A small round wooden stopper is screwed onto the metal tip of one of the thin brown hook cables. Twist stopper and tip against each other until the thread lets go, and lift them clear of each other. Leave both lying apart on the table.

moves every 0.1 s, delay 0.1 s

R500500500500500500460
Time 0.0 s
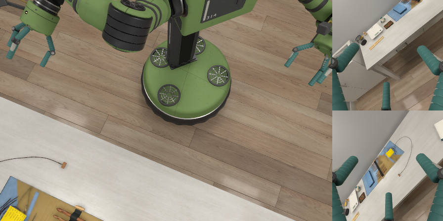C576 R402679331446541426428523566102e480633326 L595686318444538426422506562102e648726387

R499502497503501503460
R498505492508502507460
R496511483517504514460
R494516475525506521460
R492520468534508527476
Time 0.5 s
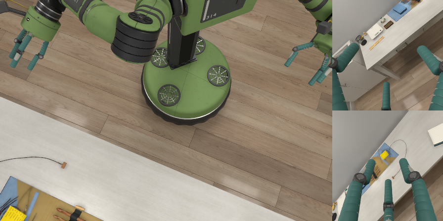C576 R401681327439543433428507570046e483637321 L595686318444538426422506562102e648726387

R492523464541509529500e564594454
R491525462546509529500e564605467
R491525462548509527500e556602484
R492525462548508528500e547601498
R494524463548506531500e536595509
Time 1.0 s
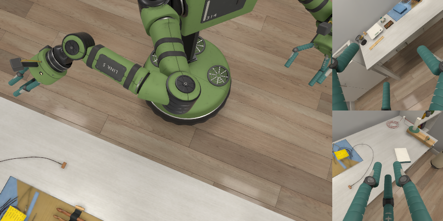C576 R397692312414543472449437558025e508675304 L595687318444538426422506562102e648726387

R497523463547503534500e527591518
R499522465546502535500
R500519469541501533500e509567524
R501516473535500529500e496569527
R502513476530500525500e481579535
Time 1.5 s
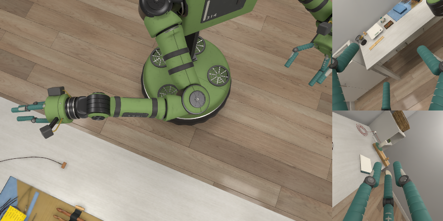C576 R396702297400506496494400500025e520712310 L595687318444538426422506562102e648726387

R502512478530501524500e469582543
R503514478536500526500e461578552
R505516476543497530500
R508518475548494532500
R509518476549492533500
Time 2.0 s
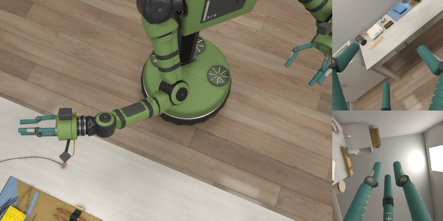C576 R397708286405470487532420449025e507745329 L595687318444538426422506562102e648726387

R510517477550492534500
R509515480550492533500
R508513484552492531500
R507510489553493528500
R506507493554493527500
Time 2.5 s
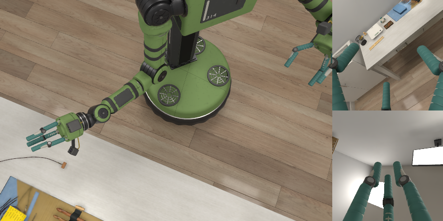C576 R401714277430455445562499422025e489761355 L595686318444538426422506562102e648726387

R506507495554492527500e477502518
R504507497553489528500e457499526
R504507498551487529500e437492536
R504507498550485530500e421481542
R505508498549484531500e415469540
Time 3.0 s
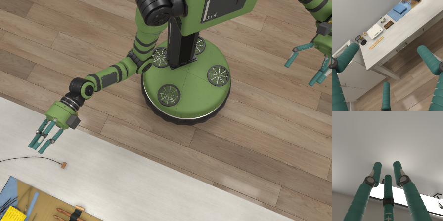C576 R403717275454488412553576462025e474761367 L595687318444538426422506562102e648726387

R505508497550484532500e416457531
R505509497550483532500e421447519
R505509498549482531500
R504510499549480529500
R504509500548476528500
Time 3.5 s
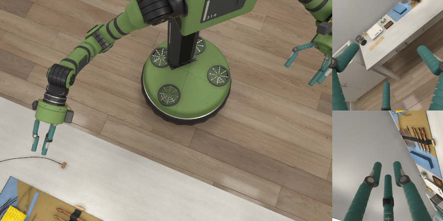C576 R405721274471539413509592538025e439743379 L595686318444538426422506562102e648726387

R504508500547473525500
R504509499545469522500
R503510498541469518500
R502515496535471514500
R500519494527477510500
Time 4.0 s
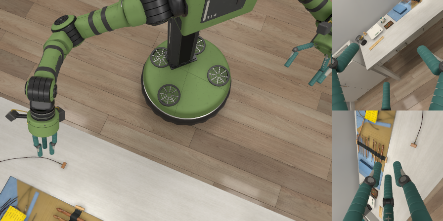C576 R407725274481581444455543578025e421713369 L595687318444538426422506562102e648726387

R499520493518484506500
R498516494510491503500
R498510497
R499504499
R500501500500500500500
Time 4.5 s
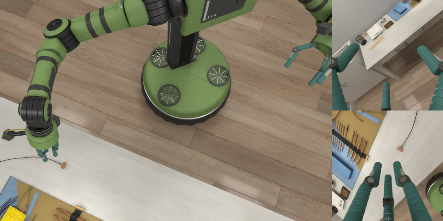C576 R406732272484590460438522575025e419704360 L595687318444538426422506562102e648726387

R500500500
hold
L500501500
R500504500e500505499 L500505500e500505500
R500512500e500513499 L500512500e500512500
R500521500e500521500 L500521500e500521500
R500528500e500526501 L500528499e499527502
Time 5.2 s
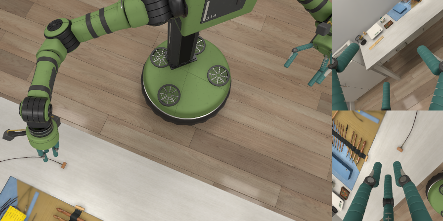C576 R406734272484590460438522575025e419705360 L595688318444538426422506562102e648728387

R500531500e500527501 L500531500e499530503
R500530500e500527501 L500530500e499529503
R500528500e500526500 L500527500e500527501
R500525500e500526499 L500525500e500525500
R500524500e500525499 L500524500e500524499
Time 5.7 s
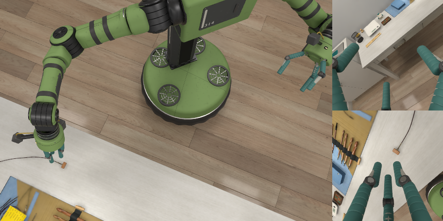C576 R406746272484590460438522575025e419717361 L595701318444538426422506562102e648740388

R500524500e500524499 L500524500e500524499
R500525500e500524500 L500525500e500525500
R500524500e500524499 L500524500e500524499
R500523500e500524499 L500523500e501523499
R500518500e500523498 L500518500e502519495
